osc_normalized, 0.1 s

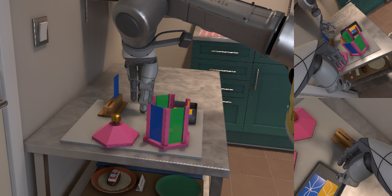R 627 86 128, -49 -6 -87, 86 12 -50, 18, tips 16 33 134, 26 68 136, 6 68 136, -11 44 71. L 513 488 212, 0 1 -100, -26 97 0, 42, tips 14 -22 134, 25 -80 135, 6 -80 135, -11 -80 131. Base. Camera 321 1158 477, 25 -90 -34, -96 -28 4

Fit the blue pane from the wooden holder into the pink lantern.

[0.072, -0.014, 0.019, 0.018, -0.105, 0.009, 0.64, 0.000, 0.000, 0.000, 0.000, 0.000, 0.000, 0.000, 0.000, 0.000, 0.000, 0.000, 0.000, 0.000, 0.000, 0.000, 0.000, 0.000, 0.000, 0.19, 0.000, 0.000, 0.000, 0.000, 0.000, 0.000, 0.000, 0.000, 0.000, 0.000, 0.000, 0.000, 0.000, 0.000, 0.000]
